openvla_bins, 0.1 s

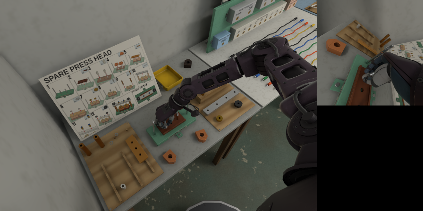R 27 80 795, 5 56 82, -94 31 -16, 9, tips 12 26 105, 20 45 105, 5 49 105, -8 35 50, -18 34 46. Base. Camera 741, -6 -58 -81

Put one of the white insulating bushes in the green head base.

128 128 128 128 128 128 0 128 127 128 128 128 128 128 128 128 128 128 128 128 128 128 128 128 128
